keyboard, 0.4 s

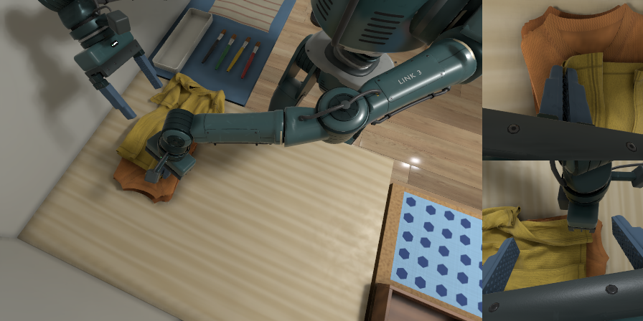R -199 424 316, 40 83 -39, -27 -30 -91, 101. L -195 615 216, -38 92 -13, -76 -23 61, 3. Base. Camera 684, 1 93 38, 100 -1 0

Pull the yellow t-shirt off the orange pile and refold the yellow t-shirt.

L> r2 s2 i1 q1 j1 x3
